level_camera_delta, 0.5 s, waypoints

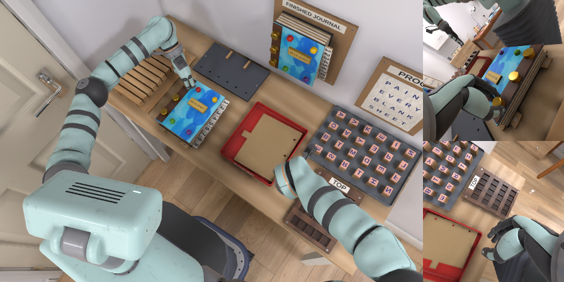R 73 867 228, -38 71 59, 39 71 -59, 20, tips 13 23 104, 20 56 105, 5 56 105. L -206 965 597, 1 100 -1, -58 1 81, 17, tips 14 -25 104, 20 -54 105, 5 -54 105. Base. Camera 1029, -12 92 36, 99 12 0

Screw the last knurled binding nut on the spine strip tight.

R501500499500500500501t500499500i500500500m500501500 L501499500501464502506t501503500i500498500m500497500 B500500500
